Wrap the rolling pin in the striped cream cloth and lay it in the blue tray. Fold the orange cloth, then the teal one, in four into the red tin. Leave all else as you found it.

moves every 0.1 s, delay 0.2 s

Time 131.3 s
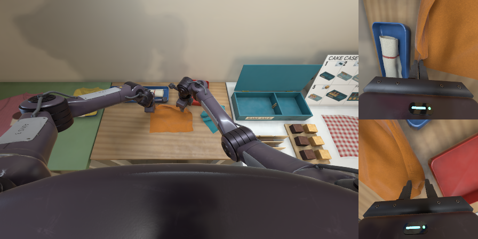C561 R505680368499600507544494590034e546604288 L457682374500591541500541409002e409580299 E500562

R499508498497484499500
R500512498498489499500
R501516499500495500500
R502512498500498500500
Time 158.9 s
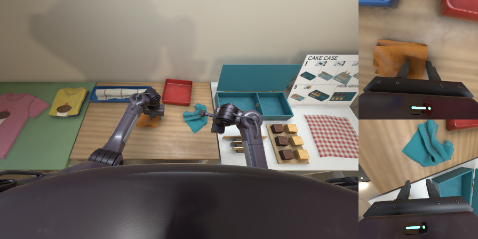C561 R542662332500596528519473594042e562621239 L461687354494600501600506496044e438615272 E500562

hold
L499503498500500501460
L499503498500500501460
L499503497500500501460
hold
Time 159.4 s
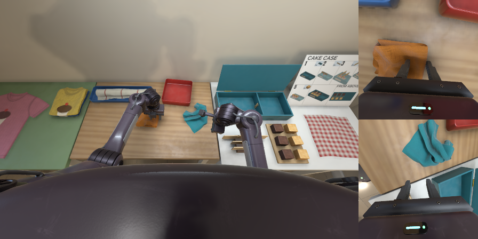C561 R542662332500596528519473594042e562621239 L461687355494600501600506496043e438615273 E500562

L498502498500500501490
L498502498500500501490
L499503498500501501495
hold
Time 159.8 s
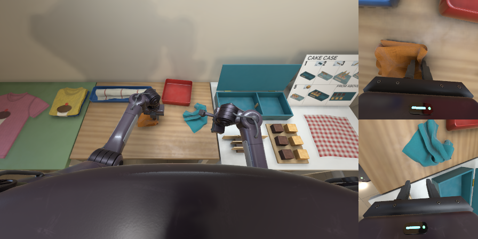C561 R542662332500596528519473594042e562621239 L461687354494600501600506496005e438615272 E500562

L499503498499500500500
L499502498499499500492
L500502498500500500493
L500503498500500500495
